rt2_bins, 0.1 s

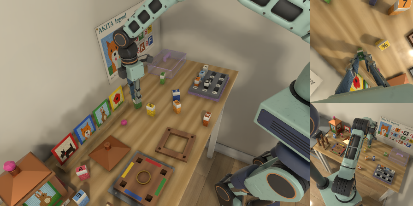R 518 362 62, 0 0 -100, -99 -13 0, 19. Base. Camera -118 617 642, 65 -35 -68, -53 -85 -6

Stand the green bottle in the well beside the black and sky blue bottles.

0 128 126 139 128 128 128 228 128 128 128
